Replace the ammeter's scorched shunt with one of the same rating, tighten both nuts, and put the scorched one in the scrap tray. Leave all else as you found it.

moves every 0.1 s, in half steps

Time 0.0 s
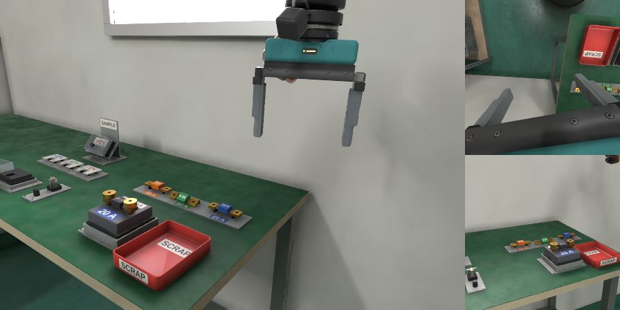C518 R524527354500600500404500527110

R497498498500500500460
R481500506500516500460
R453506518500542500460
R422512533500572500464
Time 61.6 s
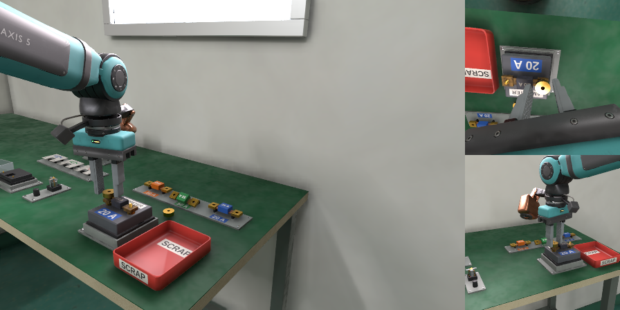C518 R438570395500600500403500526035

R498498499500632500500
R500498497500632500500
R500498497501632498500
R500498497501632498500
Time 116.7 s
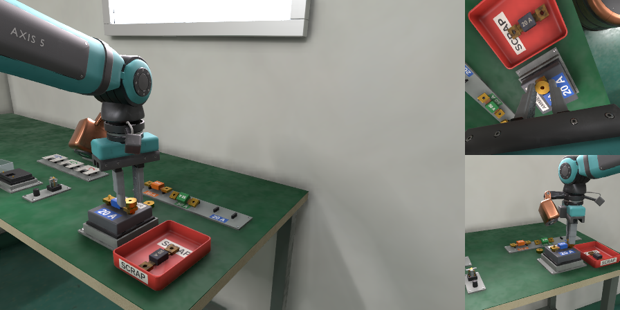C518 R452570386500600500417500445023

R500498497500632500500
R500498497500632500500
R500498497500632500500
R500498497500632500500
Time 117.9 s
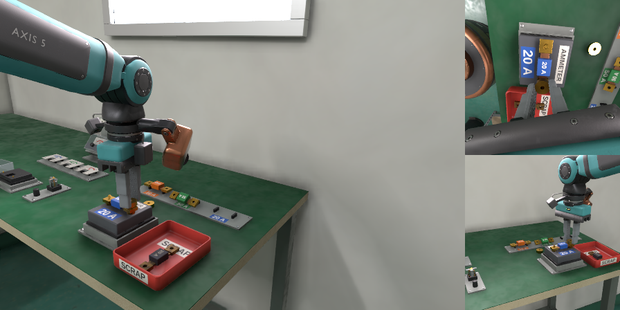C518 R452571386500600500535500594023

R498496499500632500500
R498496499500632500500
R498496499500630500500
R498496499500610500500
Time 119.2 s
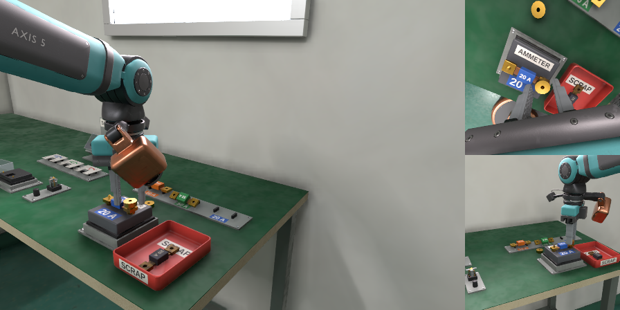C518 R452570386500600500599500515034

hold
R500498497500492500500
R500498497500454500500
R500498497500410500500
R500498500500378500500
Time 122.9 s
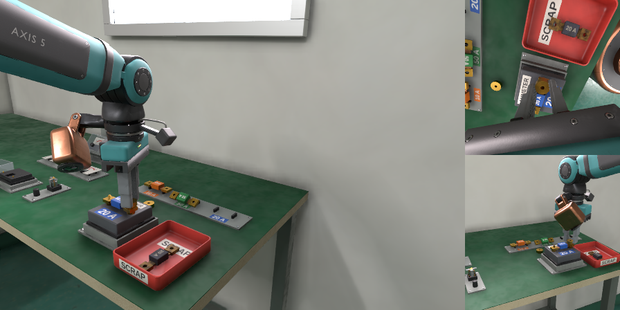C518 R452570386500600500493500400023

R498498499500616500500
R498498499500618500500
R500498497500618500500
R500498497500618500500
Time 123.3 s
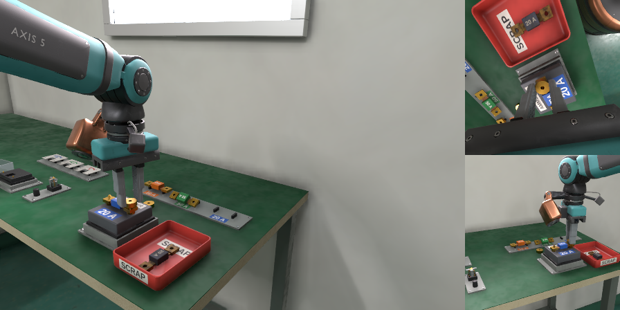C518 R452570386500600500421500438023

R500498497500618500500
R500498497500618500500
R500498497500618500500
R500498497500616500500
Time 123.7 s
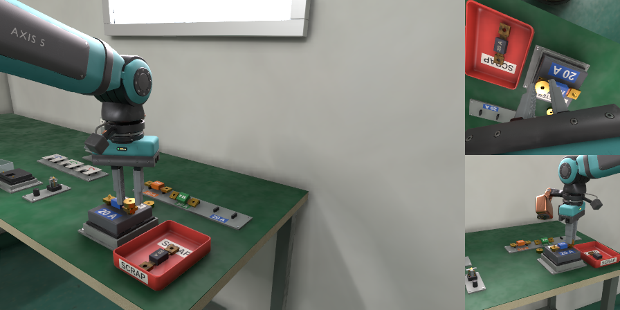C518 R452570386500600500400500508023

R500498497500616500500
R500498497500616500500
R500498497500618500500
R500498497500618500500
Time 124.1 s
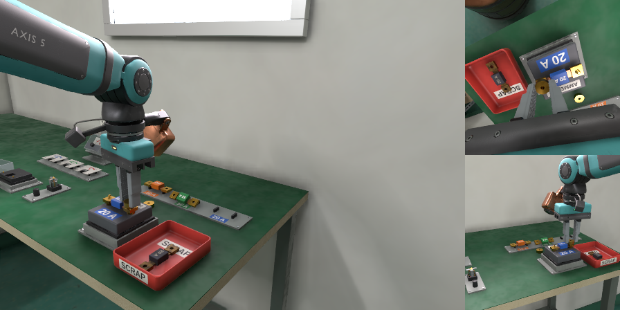C518 R452570386500600500432500573023

R500498497500618500500
R500498497500616500500
R500498497498616499500
R500498497498618499500
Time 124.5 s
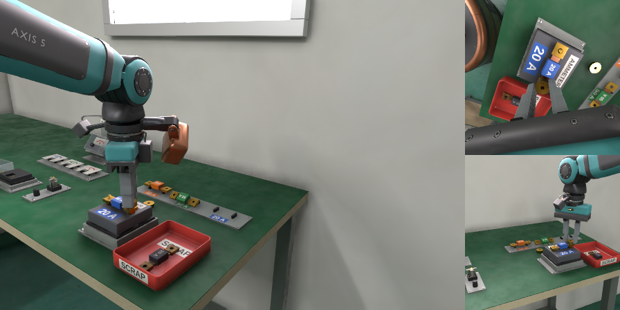C518 R452570386500600500499500600023

R500498497498618499500
R500498497500618500500
R500498497500620500500
R500498497500620500500
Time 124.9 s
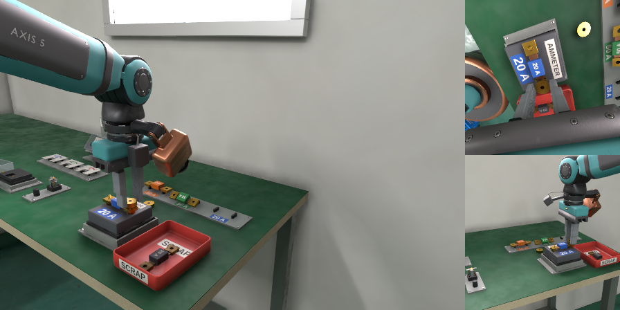C518 R452570386500600500559500581026

R500498497497620500500
R498498499499620502500
R498498499499612502500
R498498499500578500500
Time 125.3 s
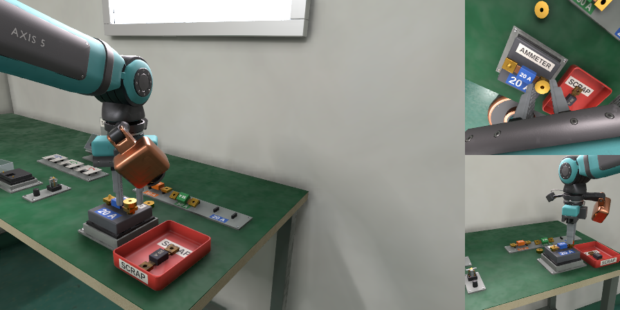C518 R452571386500600500599500512026

hold
hold
R501498498500502500500
hold
R500498500500502500514
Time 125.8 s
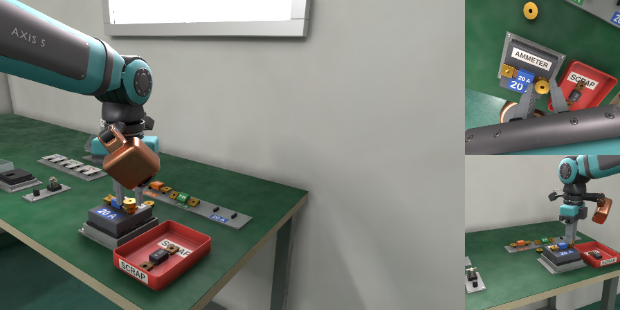C518 R452571386500600500600500503025

hold
hold
R500498497
R498494499500496500500
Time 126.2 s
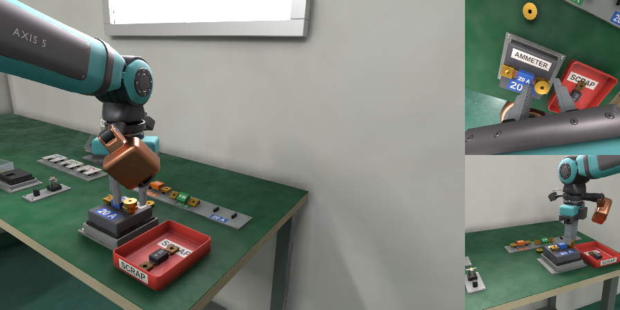C518 R452571386500600500600500503039

R499480509500472500500
R500468524500442500500
R500472544500410500500
R500484562500392500500
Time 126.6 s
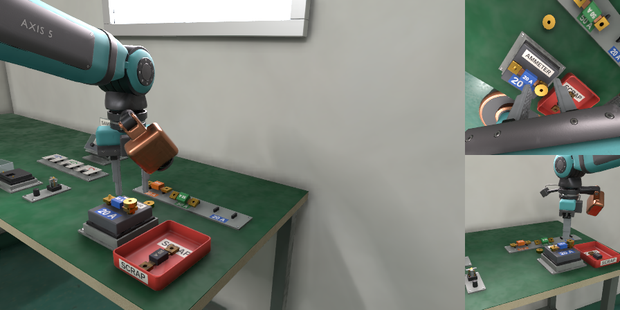C518 R452566392500600499591501541039

R500496572500382500500
R500498572501380498500
R500498572503378500500
R500500572502378501500
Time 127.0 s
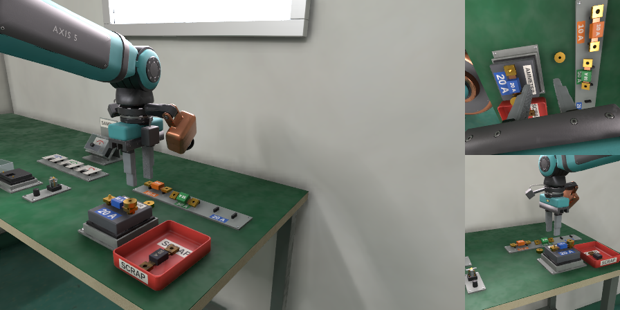C518 R452566405500600500537500593039

R500508569500378500500
R500520562500378500500
R500538544502378501500
R500554527502380501500
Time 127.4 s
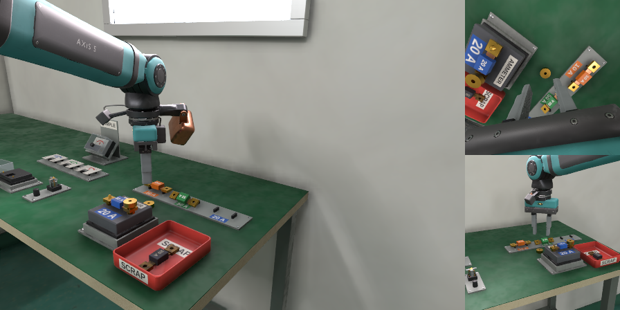C518 R452571416500600499462501592039

R499562512502386501500
R499556502503400500500
R500538497502434501500
hold
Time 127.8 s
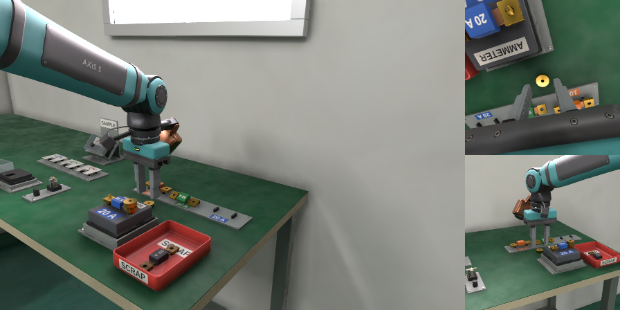C518 R452581417500600500419500558039

R500502500500492500500
hold
hold
R500514497
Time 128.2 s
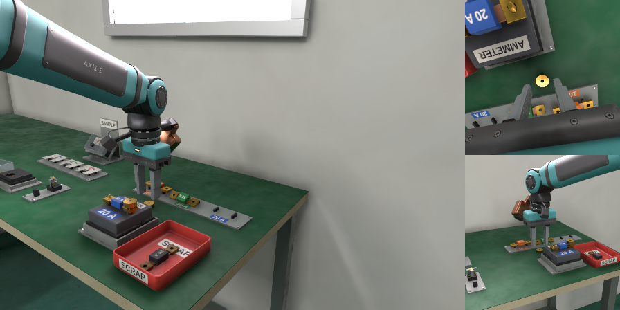C518 R452581417500600500418500557039

R500530497
R500536497
R498528499
R498514499
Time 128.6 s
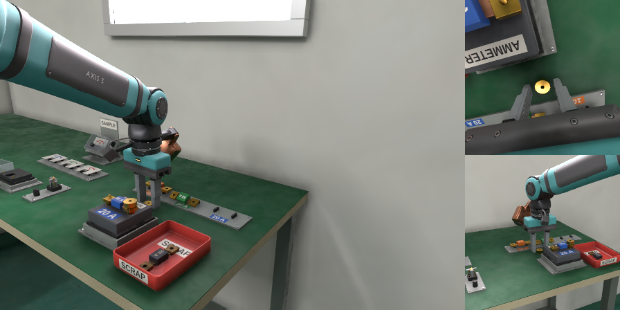C518 R452587417500600500418500557039

R500506497500500500461
hold
hold
hold
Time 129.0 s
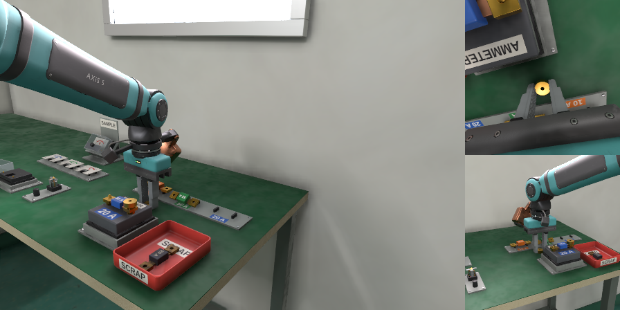C518 R452588417500600500418500557023

R498494499500496500500
R498478499500474500500
R498458499500448500500
R500444497502418501500
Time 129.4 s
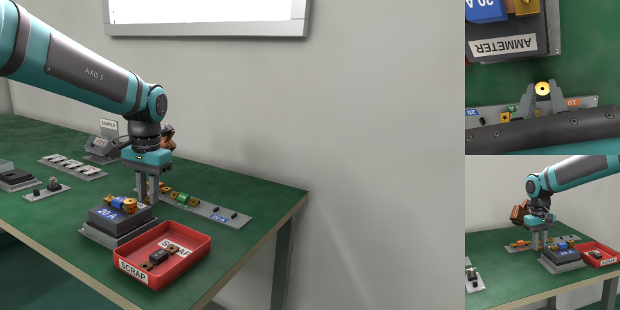C518 R452583417500600499408500539023

R500440500502398501500
R500440500500386500500
R498442499500382500500
R496444492500380500500
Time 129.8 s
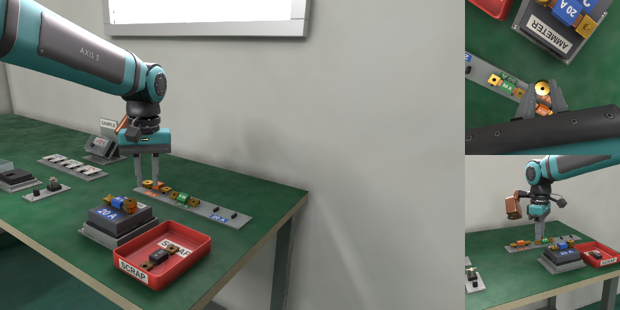C518 R452573417500600500405500469023

R492448484500380500500
R484456474500382500500
R478466465500382500500
R473480456500382500500
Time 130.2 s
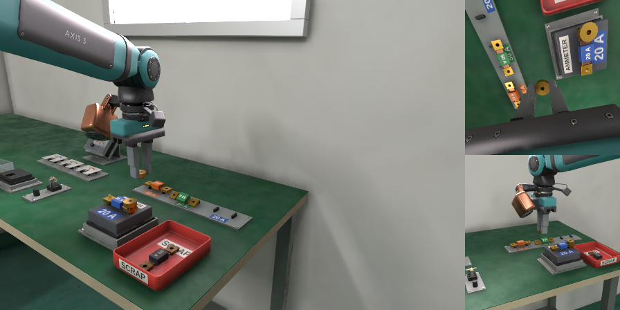C518 R450566413500600501444501417023

R471490452500380500500
R469496451498382499500
R471498452498382499500
R471500452497382500500
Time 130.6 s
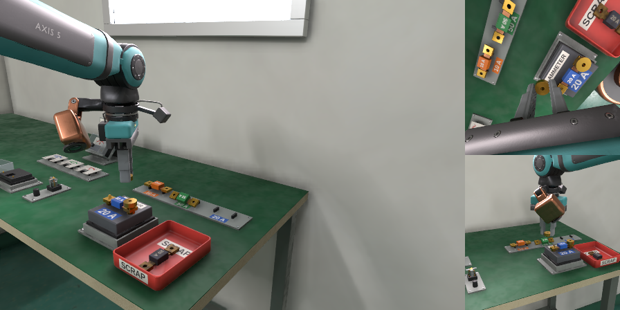C518 R444566404500600500525500403023

R471500452499382502500
R471500455500384500500
R471500457500394500500
R481498472500428500500
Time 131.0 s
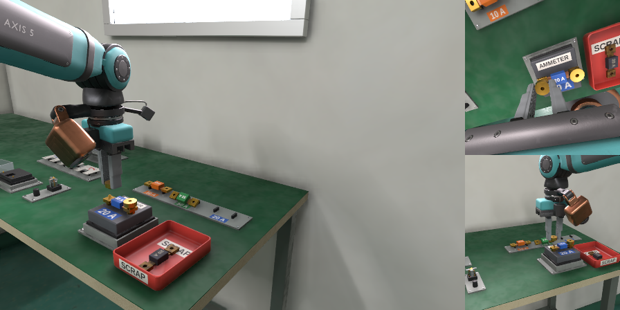C518 R439566396500600500582500443023

hold
hold
hold
R500498497
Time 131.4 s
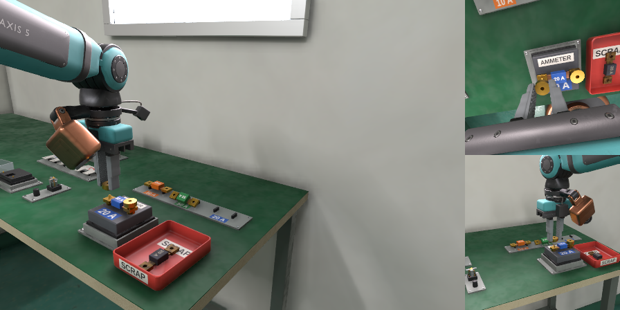C518 R438566395499600500586500449023

hold
hold
R501508498
R500518500
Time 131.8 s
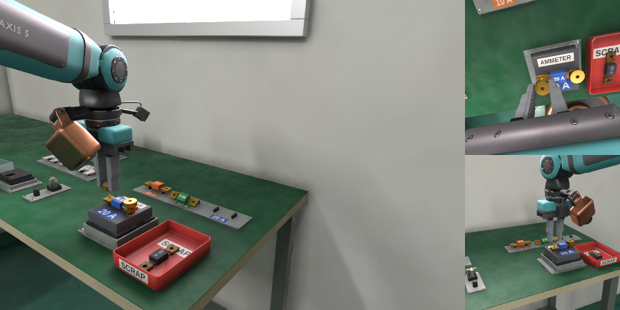C518 R438567395499600500586501449023

R500524500
R500520500
R500510497
R500502497500506500500
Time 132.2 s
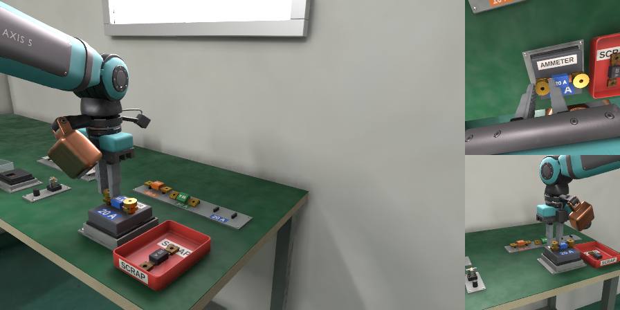C518 R438570395499600500586500449023

R500500497500546500500
R500500497500590500500
R500500497500622500500
R500500497500630500500
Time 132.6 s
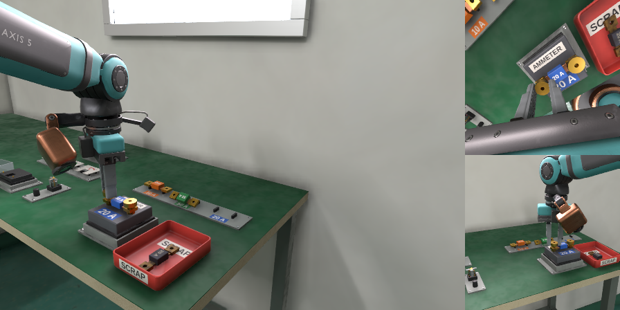C518 R438570395500600500555500417023

R500500497500632500500
R500500497500634500500
R500500497500634500500
R500500497500634500500
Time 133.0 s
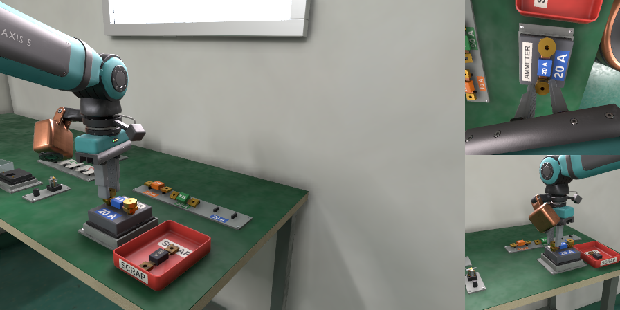C518 R438570395500600500465500406023

R500500497500632500500
R500500497500632500500
R500500497500634500500
R500500497500634500500
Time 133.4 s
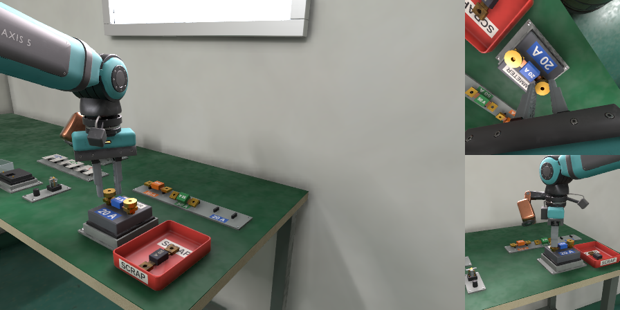C518 R438570395500600500407500463023

R500500497500634500500
R500500497500632500500
R500500497500632500500
R500498497500634500500
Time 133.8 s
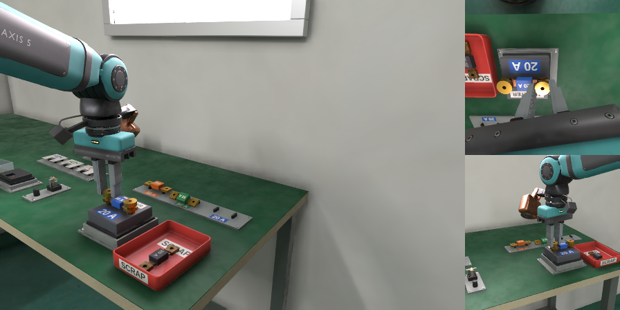C518 R438570395500600500406500534023

R500498497500634500500
R500498497500634500500
R500498497500632500500
R500498497500632500500
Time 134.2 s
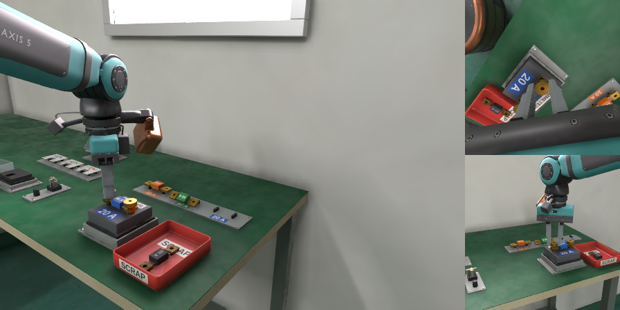C518 R438570395500600500463500593023

R500498497500632500500
R500498497500632500500
R500498497500632500500
R500498497500632500500
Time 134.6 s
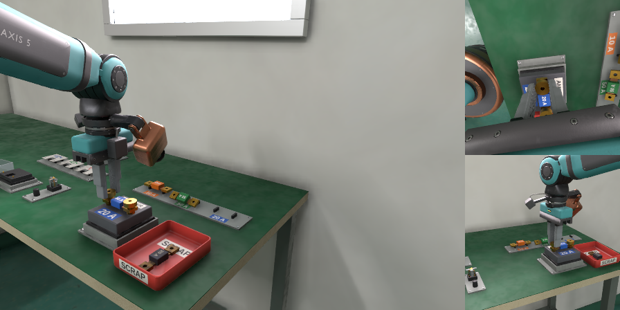C518 R438570395500600500553500585023

R500498497500632500500
R501498498500624500500
R501498498500592500500
R501498498500554500500
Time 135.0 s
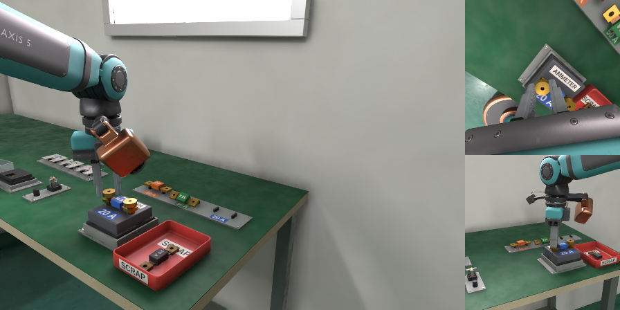C518 R438570395500600500595500530023

R500498497500522500500
hold
hold
hold
R500498497500500500511
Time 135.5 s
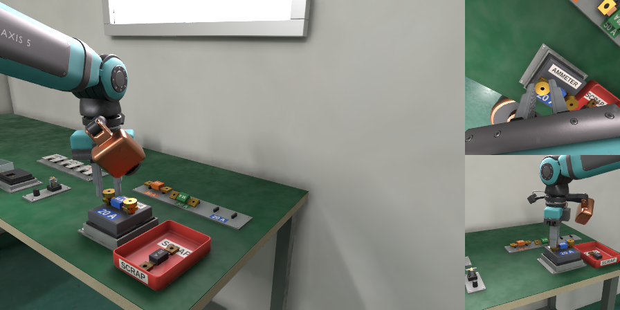C518 R438570395500600500597500525023

hold
hold
hold
R500498500500474500500
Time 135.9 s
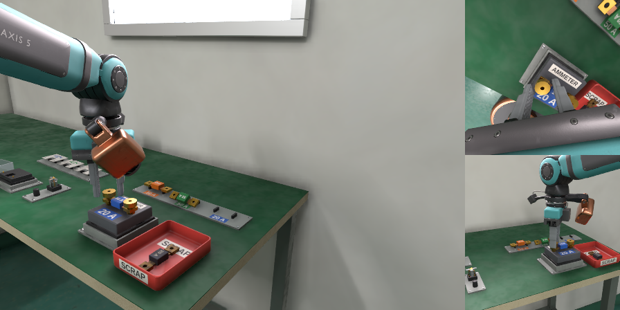C518 R438570395500600500597500525034

R500498500500430500500
R500496500500392500500
R500496497500374500500
R500496497500368500500
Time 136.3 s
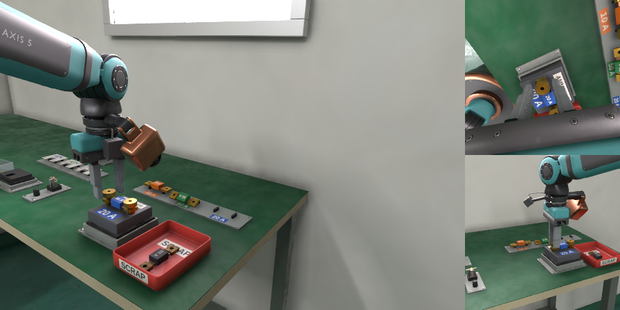C518 R438570395500600500561500579034

R500498497500368500500
R498498499500368500500
R498498499500368500500
R500498497500368500500
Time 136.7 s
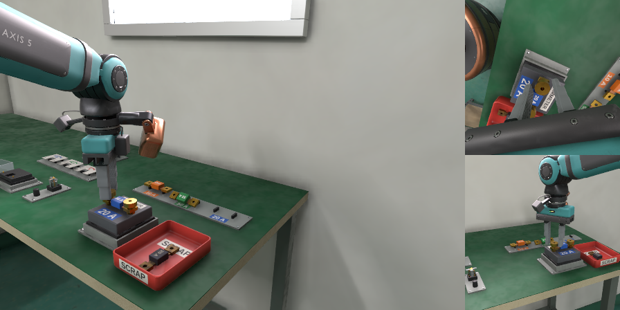C518 R438570395500600499482501598034

R500498497502368501500
R500498497502368501500
R501496498502368501500
R501496498500368500500
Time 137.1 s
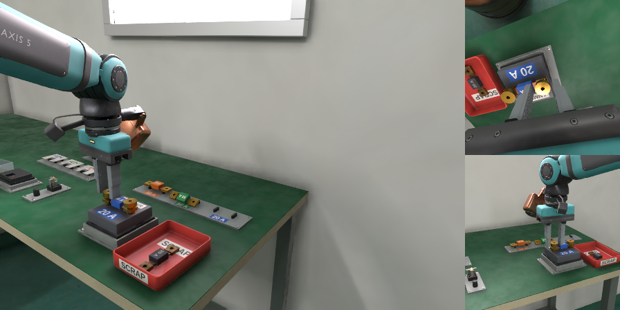C518 R438570395500600500415500552034

R501498498500368500500
R498498499500368500500
R498498499502370501500
R498498499502370501500
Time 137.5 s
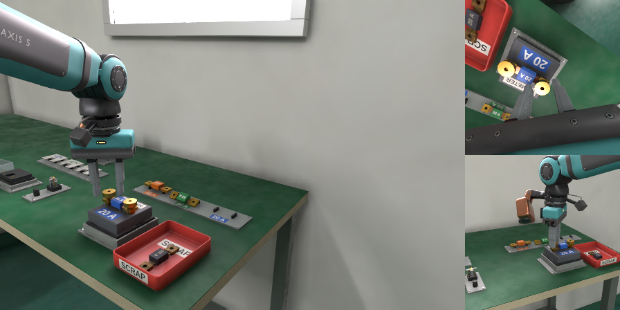C518 R438570395500600500404500472034

R500498497500368500500
R501498498500368500500
R501498498500368500500
R501498498500368500500
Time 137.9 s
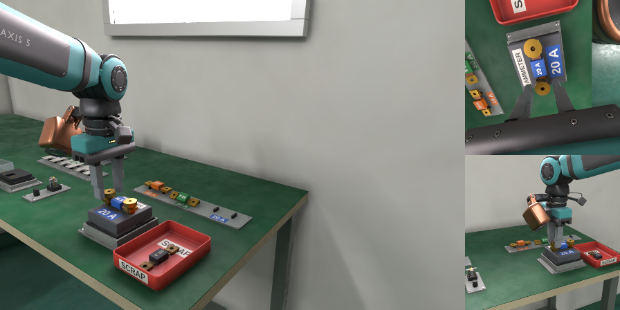C518 R438570395500600501457501410034

R498498499500368500500
R498496499498368499500
R498496499498368499500
R500498497498368499500
